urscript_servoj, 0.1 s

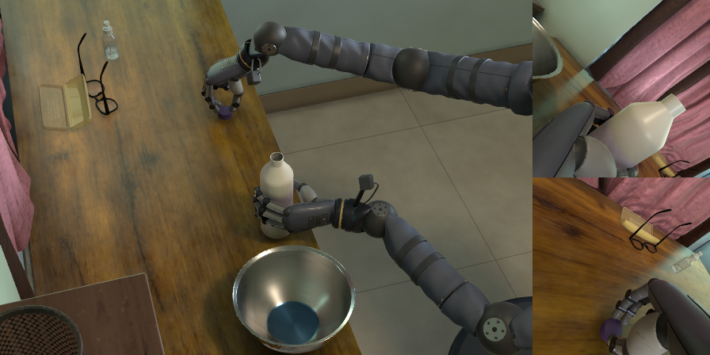R joints 58 50 -24 47 44 -65 5, 647 -623 30, 1 1 -100, 91 -42 0, 19, tips 15 29 124, 24 63 126, 6 63 125, -10 40 66, -22 39 60. L joints 53 -15 -71 62 -40 -43 173, 631 -288 113, 45 -89 0, -89 -45 0, 40, tips 15 -19 124, 21 -75 125, 5 -73 125, -13 -77 121, -27 -91 109. Torso joints 520. Camera 942 828 1419, -18 -65 -74, -96 27 -1
servoj([1.0104, 0.8798, -0.4147, 0.8222, 0.7749, -1.1429, 0.0924]) # right
rq_move(204) # right
set_thumb([0.015, 0.029, 0.124]) # right
set_index([0.024, 0.063, 0.126]) # right
set_middle([0.006, 0.063, 0.125]) # right
set_ring([-0.010, 0.040, 0.066]) # right
set_little([-0.022, 0.039, 0.060]) # right
servoj([0.9216, -0.2588, -1.2426, 1.0851, -0.6993, -0.7493, 3.0230]) # left
rq_move(148) # left
set_thumb([0.015, -0.019, 0.124]) # left
set_index([0.021, -0.075, 0.125]) # left
set_middle([0.005, -0.073, 0.125]) # left
set_ring([-0.013, -0.077, 0.121]) # left
set_little([-0.027, -0.091, 0.109]) # left
set_torso([0.520])

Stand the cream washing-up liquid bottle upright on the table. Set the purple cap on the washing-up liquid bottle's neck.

servoj([1.0021, 0.8724, -0.4140, 0.8049, 0.7755, -1.1259, 0.0853]) # right
rq_move(216) # right
set_thumb([0.015, 0.030, 0.124]) # right
set_index([0.024, 0.061, 0.126]) # right
set_middle([0.006, 0.062, 0.125]) # right
set_ring([-0.010, 0.041, 0.067]) # right
set_little([-0.021, 0.039, 0.060]) # right
servoj([0.9227, -0.2616, -1.2423, 1.0791, -0.6990, -0.7475, 3.0230]) # left
rq_move(187) # left
set_thumb([0.017, -0.054, 0.113]) # left
set_index([0.021, -0.056, 0.121]) # left
set_middle([0.004, -0.063, 0.122]) # left
set_ring([-0.013, -0.071, 0.120]) # left
set_little([-0.027, -0.088, 0.110]) # left
